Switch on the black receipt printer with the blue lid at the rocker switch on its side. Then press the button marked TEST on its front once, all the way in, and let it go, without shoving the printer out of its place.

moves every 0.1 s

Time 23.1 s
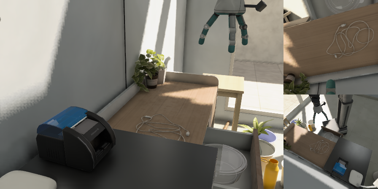C522 R564540456500600500409500460142t500418647i571541647m429541647e589479452

hold
Rt500508503i497498502m503498502
Rt500537510i482491507m517490507
Rt500568507i463482510m536479510
Rt500589489i452477507m546473507
Rt500576476i457479502m541476502
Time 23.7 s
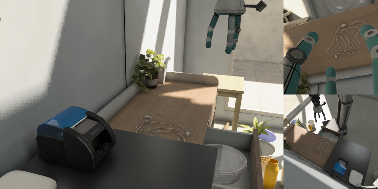C522 R564540456500600500409500460055t500486655i539526657m460523657e589479452

Rt500544479i474487499m525485499
Ri491496499m507495499
Rt500505496i498499499m502498499
Rt500496502i497496491m508495491
Rt500481511i497494475m506497474
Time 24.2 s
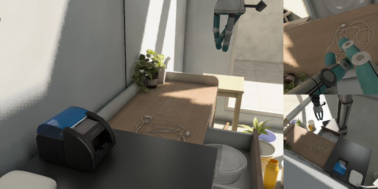C522 R564540456500600500409500460026t500529634i513512654m485507654e589479452

Rt500472514i502497458m499501458
Rt500480508i507501464m495504466
Rt500484507m496506479
Rt500492503i503502494m498503490
Rt500495502i502501497m497502495
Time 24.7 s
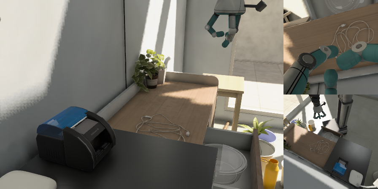C522 R564540456500600500409500460009t500504645i515509611m486508612e589479452

hold
R497500498499499501500
R491500495498498502500t500499500
R482500490496496504500
R473499486494494506500
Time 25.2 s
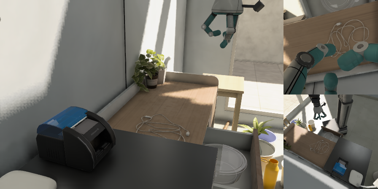C522 R560540454497600497410496457009t500500647i517509609m484510608e587479452

R466498481492492508500
R460496478491491509500
R457494476490490510500
R457493476489490510500
R458492477489490510500
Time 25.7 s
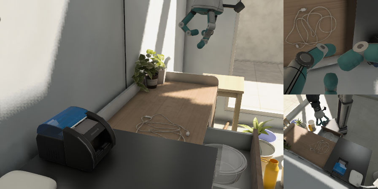C522 R538538442483596479421474445009t500500647i517509609m484510608e574479452

R458490477490490511500
R457489477490491511500
R458487477490491510500
R458486478490490510500
R458485478490490510500
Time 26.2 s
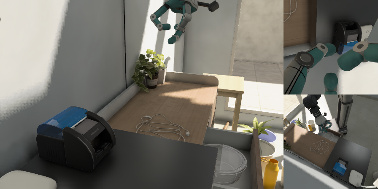C522 R515532430471586458439450439009t500500647i517509609m484510608e557479452

R458484478490491510500
R459483478490491509500
R460483478490491509500
R459482478490491510500
R460481478491491510500
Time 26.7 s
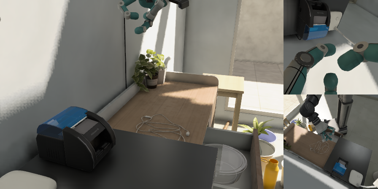C522 R492523418466571439460430441009t500500647i517509609m484510608e538479452

R462481479491491509500
R466483482492492508500
R472485485493494507500
R480488488495496505500
R487492492496497503500
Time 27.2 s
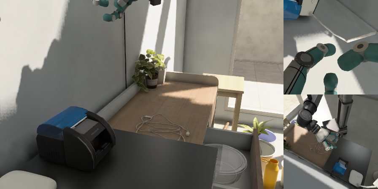C522 R475515408465558426478418447009t500500647i517509609m484510608e521479451

R493495496498498502500
R497498499
hold
hold
hold
R500502500
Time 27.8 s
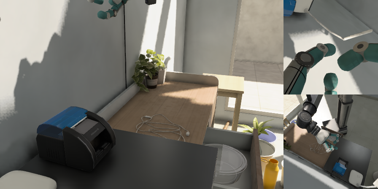C522 R473513407466556424481417448009t500500647i517509609m484510608e519479451

R500506500e500506500
R500511500e500511500
R500515500e500515500
R500519500e500519500
R500523500e500521500
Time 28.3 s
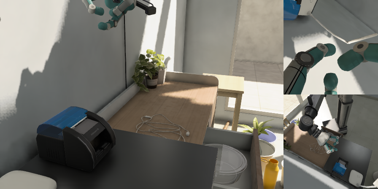C522 R473521407466556424481417448009t500500647i517509609m484510608e518485451

R500526500e500522499
R501529500e499522498
R501528500e499522498
R500525500e500522500
R500525501e499522500
